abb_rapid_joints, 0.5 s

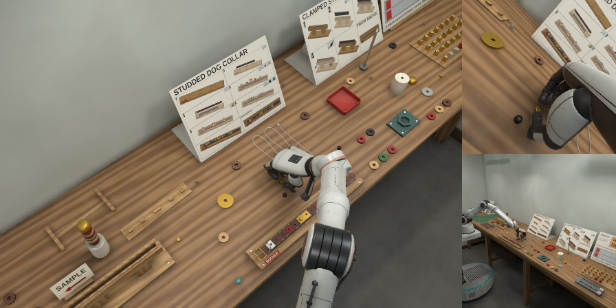R joints 59 48 79 39 56 -118, 536 -514 0, 7 0 -100, 99 13 7, 9, tips 24 45 155, 25 89 156, 9 61 105, -14 57 94, -30 56 84. Torso joints 513. Base. Camera 113 120 1361, 39 -36 -85, -68 -73 0
MoveAbsJ [59.3,48.5,78.5,38.7,56.4,-117.5], vmax, fine, tool0;
g_MoveTo 9.4;
Set_thumb [24.4,44.5,154.7];
Set_index [24.8,89.0,156.4];
Set_middle [9.1,61.5,105.4];
Set_ring [-13.8,57.2,93.7];
Set_little [-29.9,55.5,84.3];
Set_torso [512.6];
Set_base [0.0,0.0,0.0];

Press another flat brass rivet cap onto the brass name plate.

MoveAbsJ [59.4,48.5,78.6,38.8,56.3,-117.6], vmax, fine, tool0;
g_MoveTo 2.3;
Set_thumb [24.5,49.0,154.2];
Set_index [25.8,84.0,156.4];
Set_middle [8.3,62.1,105.0];
Set_little [-30.2,55.6,83.5];
Set_base [-0.2,0.0,0.0];
